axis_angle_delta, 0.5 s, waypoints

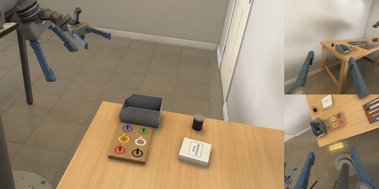R 436 -250 274, 40 18 -90, -28 -91 -30, 124. L 474 247 154, 75 -66 -7, -66 -74 -12, 124. Camera 661 -1083 690, 3 85 -52, 100 2 8

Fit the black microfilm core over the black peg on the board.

right position: 2.4 1.9 -1.6; rotation: -0.70 -0.56 0.45 3.5; gripper: 8.4
